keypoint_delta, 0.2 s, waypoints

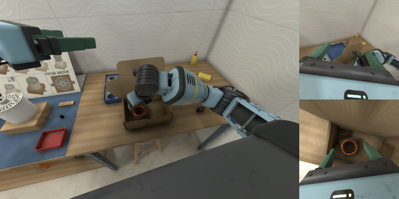R -50 401 318, -21 93 31, 80 -2 60, 87. L -179 97 266, 48 29 83, 87 -4 -49, 110. Base. Camera 1324, 0 76 65, 100 0 0

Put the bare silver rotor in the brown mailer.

R523468506531515485524499493 L500500500
